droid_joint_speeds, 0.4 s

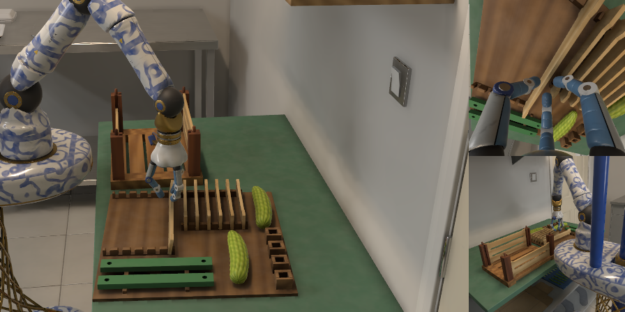R joints 13 31 -18 112 15 39 -36, 435 -201 100, -1 0 -100, 100 -9 -1, 25, tips 0 -21 146, 18 10 146, -18 10 146. Torso joints 572. Base. Camera 345 -1760 956, 15 89 -43, 99 -15 2

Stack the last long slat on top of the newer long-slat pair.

[0.06, 0.11, 0.06, -0.03, 0.05, -0.10, -0.06, 0.82, 0.000, 0.000, 0.000, 0.000, 0.000, 0.000, 0.000, 0.000, 0.000, 0.000, 0.000, 0.000, 0.000]
